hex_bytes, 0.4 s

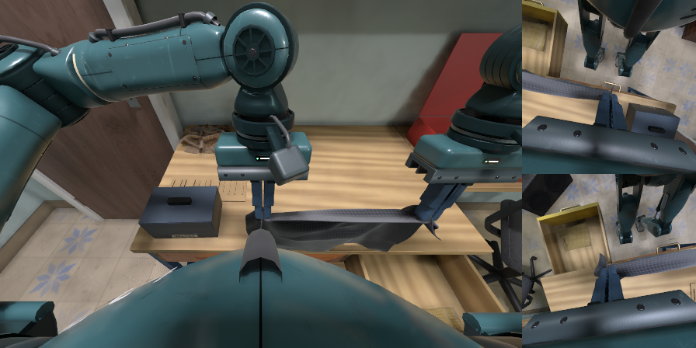R 265 259 148, 0 97 -24, -100 0 -1, 2. L 3 256 150, 0 97 -24, -100 0 0, 2. Base. Head 0 49. Camera 1297, 0 75 66, 100 0 0

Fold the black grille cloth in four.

6627FA8257FB7BD7FEFFF6627FB81E8047B17F7FFF800800800800800
